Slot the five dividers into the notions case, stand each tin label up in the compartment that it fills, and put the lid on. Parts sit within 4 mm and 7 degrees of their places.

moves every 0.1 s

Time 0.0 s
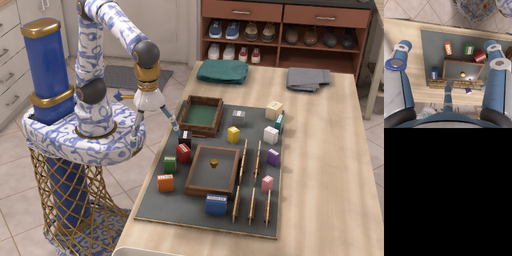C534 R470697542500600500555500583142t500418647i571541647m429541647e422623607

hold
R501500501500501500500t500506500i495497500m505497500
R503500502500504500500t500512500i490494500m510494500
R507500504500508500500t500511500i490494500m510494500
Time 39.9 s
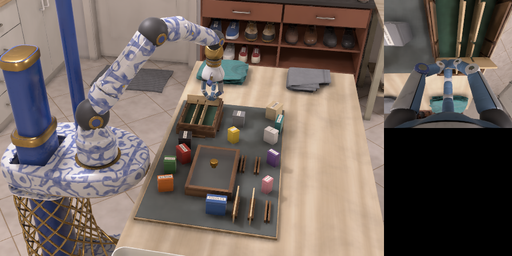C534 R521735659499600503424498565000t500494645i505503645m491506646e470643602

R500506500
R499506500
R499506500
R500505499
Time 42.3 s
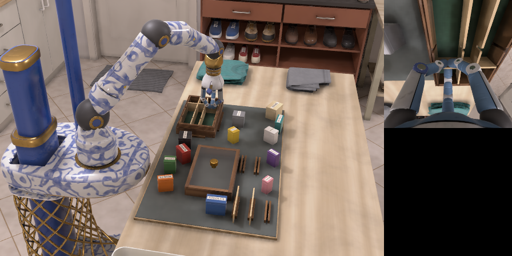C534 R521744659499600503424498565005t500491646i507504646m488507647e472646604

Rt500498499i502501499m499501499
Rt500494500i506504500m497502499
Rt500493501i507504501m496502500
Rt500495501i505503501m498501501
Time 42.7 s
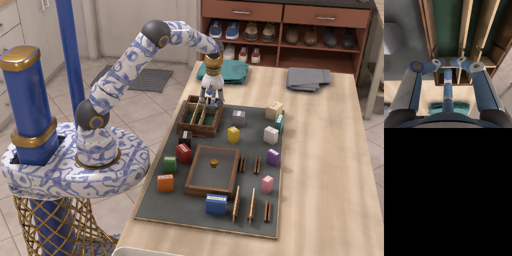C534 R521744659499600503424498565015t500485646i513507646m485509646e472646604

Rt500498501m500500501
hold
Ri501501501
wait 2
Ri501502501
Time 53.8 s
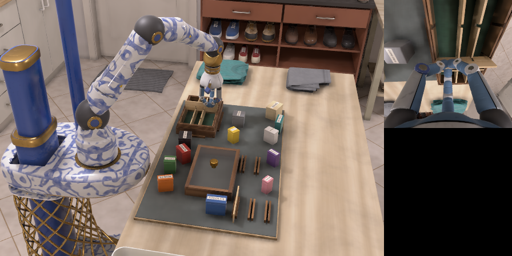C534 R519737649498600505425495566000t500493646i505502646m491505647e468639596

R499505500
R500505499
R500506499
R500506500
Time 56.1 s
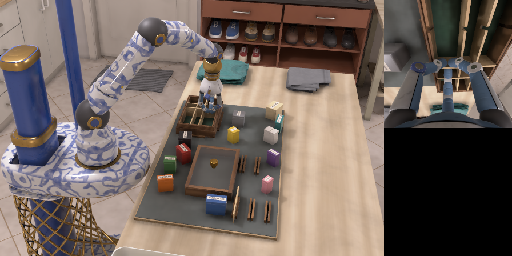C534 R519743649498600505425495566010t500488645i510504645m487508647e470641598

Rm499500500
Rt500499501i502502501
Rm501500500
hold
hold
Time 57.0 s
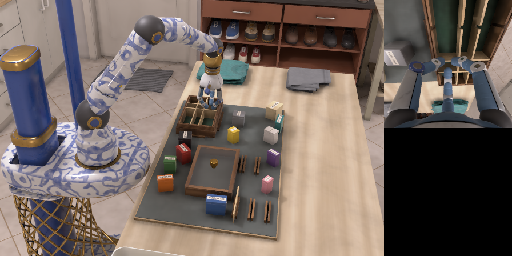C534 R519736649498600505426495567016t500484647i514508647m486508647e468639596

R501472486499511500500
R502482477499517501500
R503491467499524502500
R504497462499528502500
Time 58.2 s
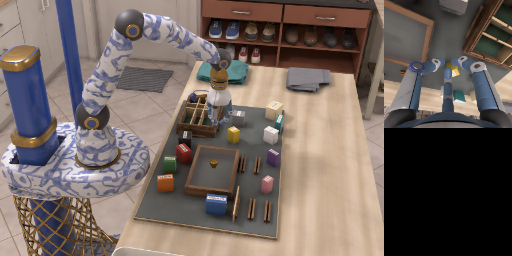C534 R524729602499600503539497592016t500484647i514508647m486508647e455630583

R504500457498532501500e498499496
R504500457498532501500e499499497
R504500458499532501500
R504500458499532501500
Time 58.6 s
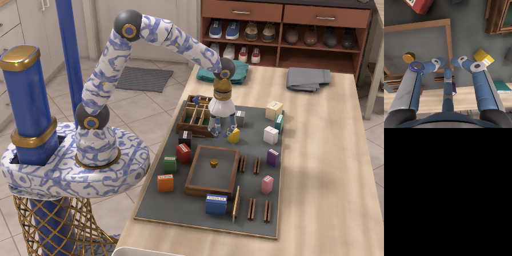C534 R526729584499600503577499564016t500484647i514508647m486508647e455629580

R504500457499532501500
R504499458499532500500
R504499457498532500500
R504500457498532500500
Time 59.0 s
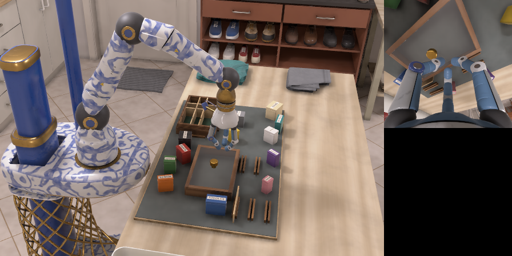C534 R528729566499600502598501522016t500484647i514508647m486508647e457630577

R504500458499532501500
R504500458499532501500
R504500457499532500500
R504500458499532500500
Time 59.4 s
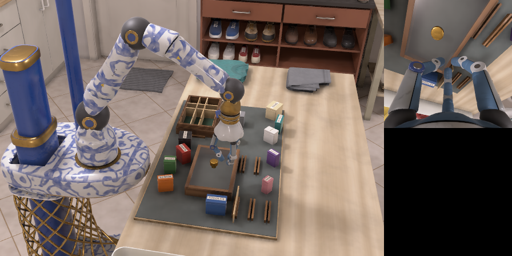C534 R530729548499600502597502475016t500484647i514508647m486508647e461632573

R504500457499532500500
R504500457499532500500
R503500457499532500500
R504500458499532500500
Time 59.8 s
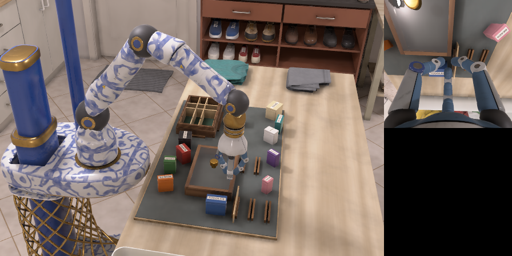C534 R532729530499600501575502433016t500484647i514508647m486508647e467636569

R504500458499532500500
R504500460499530499500
R503501466499525499500
R502504474499520500500
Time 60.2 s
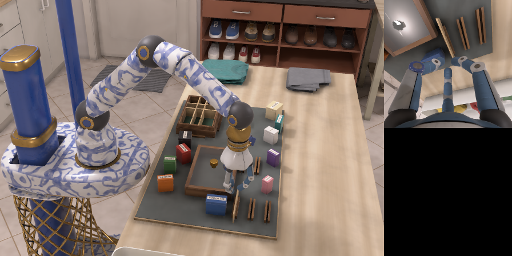C534 R533729514499600501542501409016t500484647i514508647m486508647e473642563

R501512484499512500500
R500518491499506500500
R500517497
R500513500500501499500
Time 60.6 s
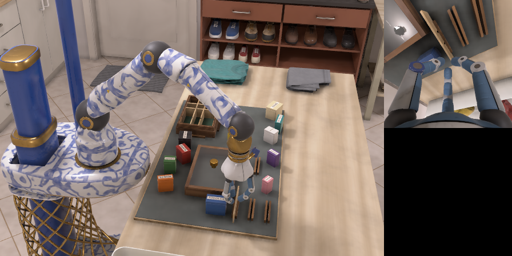C534 R534736511499600501534501406016t500484647i514508647m486508647e476646561

R500507500
hold
R500500500
hold
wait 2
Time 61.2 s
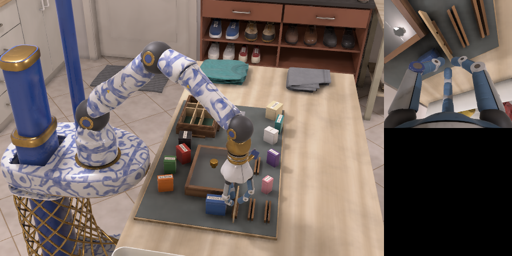C534 R534737511500600501533501406016t500484647i514508647m486508647e477646560

R499503500
R498507500
R499512500
R500515500
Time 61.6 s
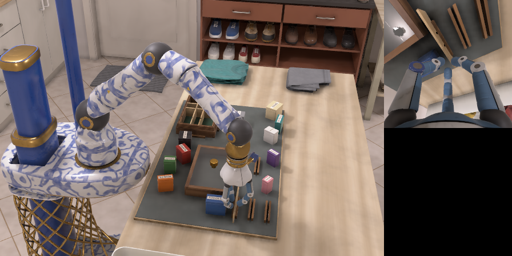C534 R533740511500600501534501406016t500484647i514508647m486508647e477646560

R500515500
R499512500t500503500i498499500m503498500
R500508500t500506500i496498500m505497500
R500504501i495497500
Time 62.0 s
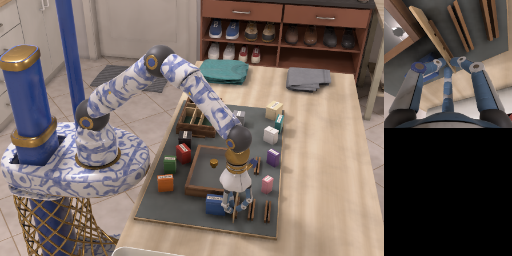C534 R533745511500600501534501406009t500488647i512507647m489506647e479648560

Rt500506500i495497500m505497500
R500500500t500502500i499500500m505497500
Rt500500499m506497499
Rt500506497i493495496m506497497
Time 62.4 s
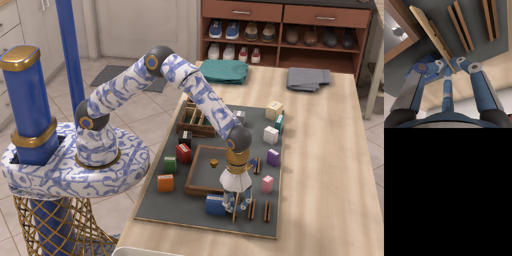C534 R533745511500600501534501406005t500490647i511507648m493503647e479648560

Rt500514493i481489489m514493490
Rt500521488i473484481m524487481
Rt500522486i471484477m526486477
Rm525486479
Ri472483478
hold
R500499500
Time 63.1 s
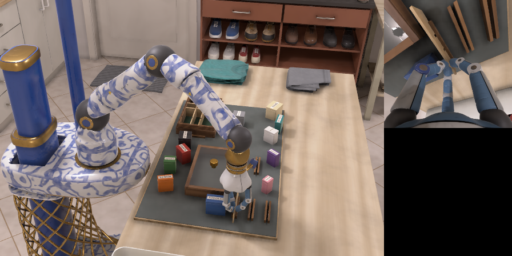C534 R534746511500600501534501406000t500494646i509506647m495503646e479648560

R500494500
R499486500
R499473501
R500463503500499500500
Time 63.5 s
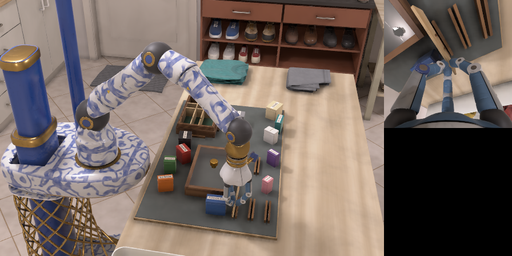C534 R533738511500600501534501406000t500494646i509506647m495502646e477646560

R499460512500496500500
R497464522501492500500
R495475536501487500500
R494487546500482501500
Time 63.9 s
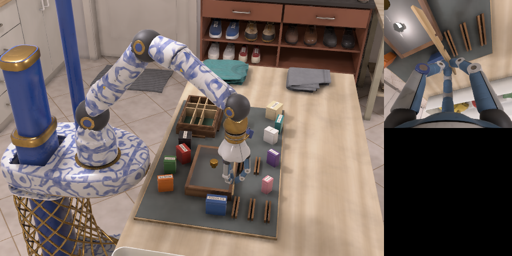C534 R532725523501600501547501412000t500494646i509506647m495502646e469639565

R493495556500479501500
R492498562501477500500
R491500563501477500500
R492500563501477500500
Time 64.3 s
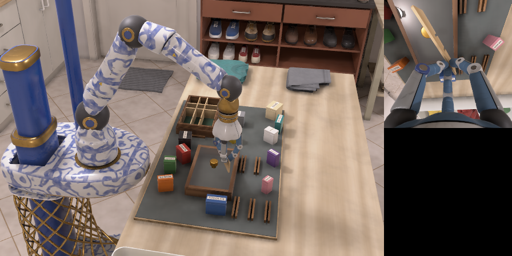C534 R528724548500600501573500432000t500494646i509506647m495502646e459631574

R492500564501476500500
R492499563501476500500
R492499563501476500500
R492500564501476500500
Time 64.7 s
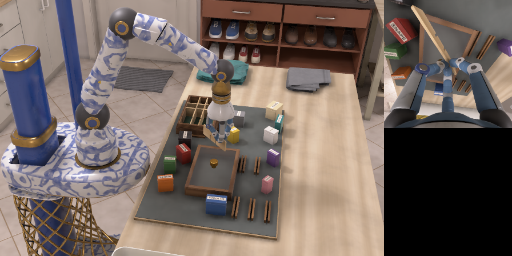C534 R524724575500600501592500462000t500494646i509506647m495502646e452628580

R491500563501477500500
R491499564501477500500
R491500563501476500500e495500516
R492500563501476499500
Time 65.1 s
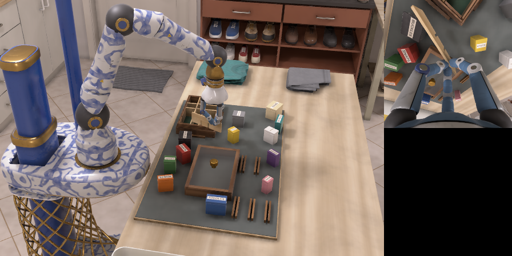C534 R520724602500600502600500495000t500494646i509506647m495502646e448627586

R492500563501477499500
R492500561501478500500
R493502553501480500500
R494505543501484499500
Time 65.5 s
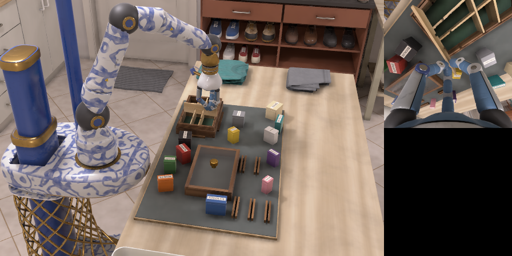C534 R517725626501600502597499526000t500494646i509506647m495502646e450628593

R496512529501489499500
R497518518501493500500
R499517508
R499512502500499500500
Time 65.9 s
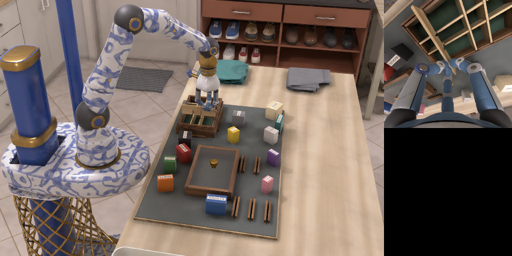C534 R516731632501600503594499534000t500494646i509506647m495502646e453631596

R500506500
hold
hold
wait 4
R499501500501499501500
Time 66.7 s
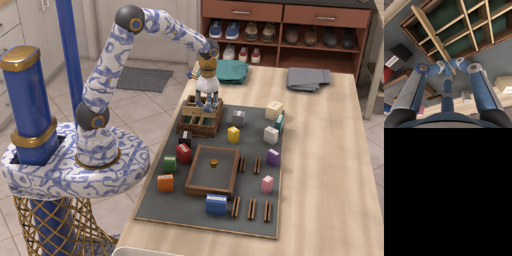C534 R516732632501600502594498535000t500494646i509506647m495502646e453631597

R499503500502499502500
R500504499
R500504499501499501500
R500504500
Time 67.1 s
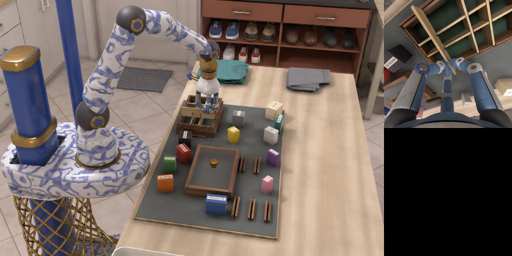C534 R516734632499600504593500536000t500494646i509506647m495502646e454631596

R500505500500500500500
R500506500
R500506500
R500505499
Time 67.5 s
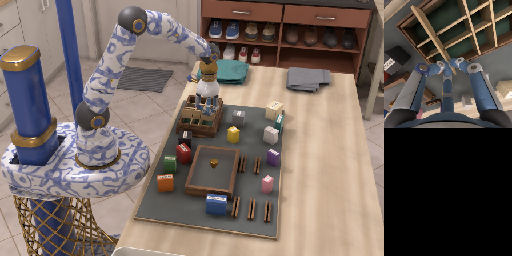C534 R516736632499600504593500536000t500494646i509506647m495502646e455632597

R500505499
R500506500
R500506500
R500506500
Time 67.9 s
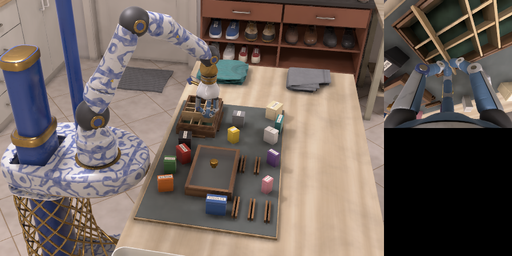C534 R516739632499600504593500536000t500494646i509506647m495502646e456633597

R499505500
R499505500
R500506500
R501506500
